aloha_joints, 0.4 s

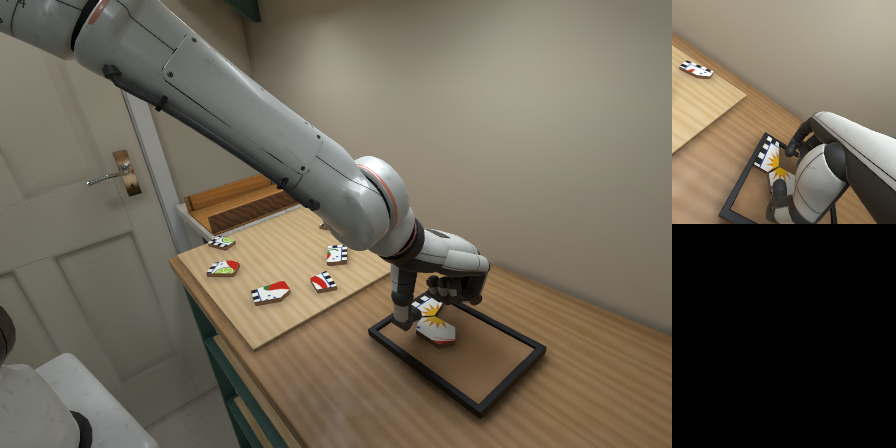R joints 36 16 120 60 18 -83, 568 -277 42, 5 3 -100, 96 -28 4, 26, tips 24 33 155, 24 100 157, 9 61 97, -14 58 85, -31 57 77. Torso joints 503. Base. Camera 114 -495 455, 68 59 -44, 61 -78 -11
[0.635, 0.275, 2.096, 1.046, 0.318, -1.441, 0.19, 0.024, 0.033, 0.155, 0.024, 0.100, 0.157, 0.009, 0.061, 0.097, -0.014, 0.058, 0.085, -0.031, 0.057, 0.077, 0.503, 0.000, 0.000, 0.000]

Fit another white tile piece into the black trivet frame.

[0.488, 0.268, 2.070, 0.582, 0.170, -0.723, 0.20, 0.024, 0.033, 0.155, 0.024, 0.100, 0.156, 0.009, 0.062, 0.104, -0.014, 0.057, 0.093, -0.030, 0.056, 0.084, 0.503, 0.000, 0.000, 0.000]
